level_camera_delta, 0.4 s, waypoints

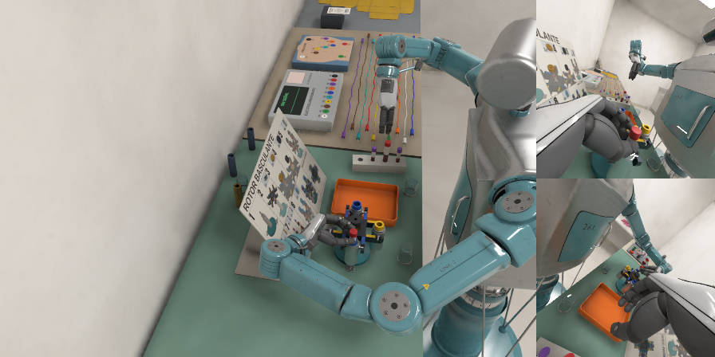R 300 805 1073, 0 100 -6, -28 -5 -96, 29, tips 15 25 124, 24 69 126, 7 69 125. L 152 876 724, 91 42 3, -1 9 -100, 14, tips 15 -31 124, 24 -63 126, 7 -58 125. Base. Camera 1020, -4 68 73, 100 6 0

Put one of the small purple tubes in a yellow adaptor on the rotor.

R531541517501465500499t500500500i499500500m500500500 L498467497500500500512t500505500i500495499m500491500
